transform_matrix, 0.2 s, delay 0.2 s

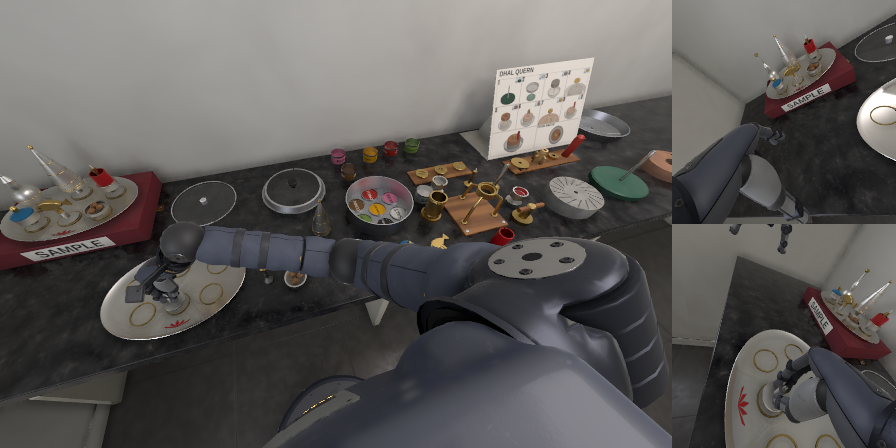R 514 155 49, -13 16 -98, 75 66 1, 6, tips 16 36 124, 24 56 125, 6 58 125, -10 43 58, -21 41 52. L 561 451 173, 0 0 -100, -100 0 0, 96, tips 15 12 123, 23 -106 124, 6 -106 125, -10 -40 66, -22 -39 60. Base. Head -34 52. Camera 113 -42 605, 51 -35 -79, -56 -83 0
right matrix: -0.652 0.747 -0.127 0.514 0.730 0.664 0.159 0.155 0.203 0.011 -0.979 0.049; gripper: 0.006; thumb: 0.016 0.036 0.124; index: 0.024 0.056 0.125; middle: 0.006 0.058 0.125; ring: -0.010 0.043 0.058; little: -0.021 0.041 0.052
left matrix: -0.003 -1.000 0.004 0.561 -1.000 0.003 -0.003 0.451 0.003 -0.004 -1.000 0.173; gripper: 0.096; thumb: 0.015 0.012 0.123; index: 0.023 -0.106 0.124; middle: 0.006 -0.106 0.125; ring: -0.010 -0.040 0.066; little: -0.022 -0.039 0.060
base: 0.000 0.000 0.000
head: -0.595 0.906

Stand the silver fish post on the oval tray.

right matrix: -0.661 0.746 -0.083 0.511 0.732 0.665 0.147 0.154 0.165 0.037 -0.986 0.036; gripper: 0.000; thumb: 0.017 0.041 0.122; index: 0.023 0.053 0.125; middle: 0.006 0.055 0.124
left matrix: -0.003 -1.000 0.004 0.561 -1.000 0.003 -0.003 0.451 0.003 -0.004 -1.000 0.174; ring: -0.010 -0.041 0.066
